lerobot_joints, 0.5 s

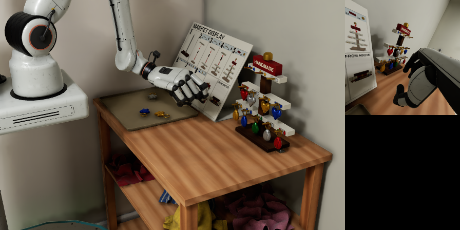R joints -17 41 131 93 -77 32, 585 -70 99, 47 -29 -83, 33 -82 47, 28, tips 23 32 154, 24 101 157, 9 62 105, -14 57 94, -30 55 85. Torso joints 567. Camera -146 -1335 726, 41 81 -42, 89 -45 -1
{"j1.pos": -16.7, "j2.pos": 40.9, "j3.pos": 131.2, "j4.pos": 92.9, "j5.pos": -76.6, "j6.pos": 31.7, "grip.pos": 20, "thumb_x.pos": 23.2, "thumb_y.pos": 32.4, "thumb_z.pos": 154.3, "index_x.pos": 23.6, "index_y.pos": 100.7, "index_z.pos": 156.8, "middle_x.pos": 9.1, "middle_y.pos": 62.3, "middle_z.pos": 105.0, "ring_x.pos": -14.2, "ring_y.pos": 57.0, "ring_z.pos": 93.7, "little_x.pos": -30.4, "little_y.pos": 55.2, "little_z.pos": 84.6, "t1.pos": 567.4}

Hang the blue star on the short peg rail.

{"j1.pos": -28.0, "j2.pos": 32.2, "j3.pos": 134.1, "j4.pos": 100.5, "j5.pos": -55.8, "j6.pos": 1.6, "grip.pos": 20, "thumb_x.pos": 24.0, "thumb_y.pos": 32.2, "thumb_z.pos": 154.3, "index_x.pos": 23.7, "index_y.pos": 100.7, "index_z.pos": 156.8, "middle_x.pos": 9.1, "middle_y.pos": 62.3, "middle_z.pos": 105.1, "ring_x.pos": -14.4, "ring_y.pos": 57.6, "ring_z.pos": 92.9, "little_x.pos": -30.0, "little_y.pos": 55.3, "little_z.pos": 84.1, "t1.pos": 567.4}
